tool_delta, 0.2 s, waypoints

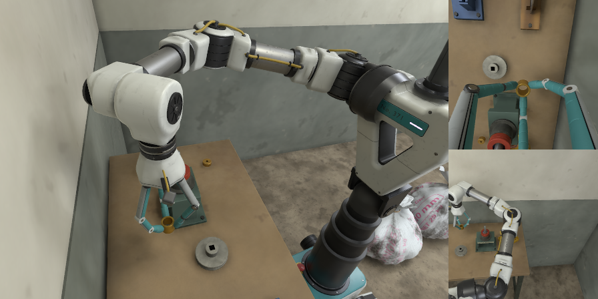R -93 490 341, 0 100 0, -98 0 18, 23, tips 0 -19 198, 16 9 199, -15 9 199. Camera 648, 4 63 77, 100 -6 0

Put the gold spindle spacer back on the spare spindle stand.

R474504432500500500485t500510497i485492495m514491495
